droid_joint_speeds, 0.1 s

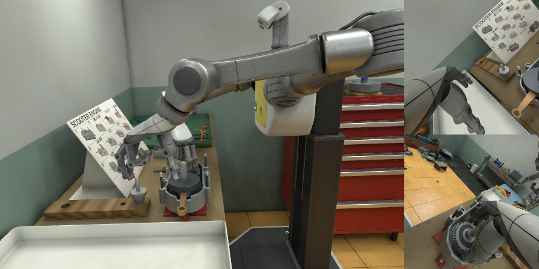R joints 70 12 -64 110 76 -68 -5, 413 226 862, 0 2 -100, -34 94 1, 65, tips 12 8 134, 26 89 135, 8 89 135, -11 46 60. L joints 88 122 -94 124 102 -43 3, 468 553 983, 1 0 -100, -97 25 -1, 101, tips 9 7 134, 25 -110 136, 7 -109 135, -11 -43 71. Torso joints 615. Base. Camera 347 1118 1243, 1 -96 -30, -100 0 -4

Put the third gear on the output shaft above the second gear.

[0.00, 0.00, 0.00, 0.00, 0.00, 0.00, 0.00, 0.34, -0.007, -0.027, -0.001, 0.001, 0.015, 0.000, 0.005, 0.016, 0.000, 0.000, 0.000, 0.000, 0.00, 0.00, 0.00, 0.00, 0.00, 0.00, 0.00, 0.03, 0.000, 0.000, 0.000, 0.000, 0.000, 0.000, 0.000, 0.000, 0.000, 0.000, 0.000, 0.000, 0.000, 0.000, 0.000, 0.00]
